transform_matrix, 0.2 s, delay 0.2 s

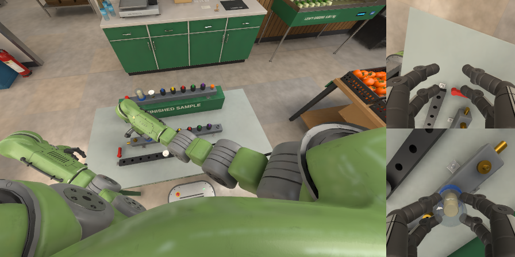R 481 213 918, -1 0 -100, 68 74 0, 26, tips 19 -21 146, 18 21 146, -18 21 146, -18 -21 146. L 354 528 972, 0 0 -100, 96 29 0, 33, tips 18 24 147, 18 -25 147, -18 -24 147, -18 24 147. Base. Head -10 62. Camera 97 -8 1632, 46 -9 -88, -18 -98 0
right matrix: -0.737 0.676 -0.005 0.481 0.676 0.737 0.000 0.213 0.004 -0.003 -1.000 0.918; gripper: 0.026; thumb: 0.019 -0.021 0.146; index: 0.018 0.021 0.146; middle: -0.018 0.021 0.146; ring: -0.018 -0.021 0.146
left matrix: -0.290 0.957 0.003 0.354 0.957 0.290 -0.004 0.528 -0.005 0.002 -1.000 0.972; gripper: 0.033; thumb: 0.018 0.024 0.147; index: 0.018 -0.025 0.147; middle: -0.018 -0.024 0.147; ring: -0.018 0.024 0.147
base: 0.000 0.000 0.000
head: -0.179 1.080

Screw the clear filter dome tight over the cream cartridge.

right matrix: -0.696 0.718 0.004 0.481 0.718 0.696 0.005 0.214 0.001 0.006 -1.000 0.921; gripper: 0.012; thumb: 0.018 0.003 0.135; index: 0.019 -0.012 0.130; middle: -0.017 -0.012 0.130; ring: -0.017 0.010 0.131
left matrix: -0.290 0.957 0.003 0.354 0.957 0.290 -0.003 0.528 -0.004 0.002 -1.000 0.971; ring: -0.018 0.024 0.146
head: -0.181 1.078
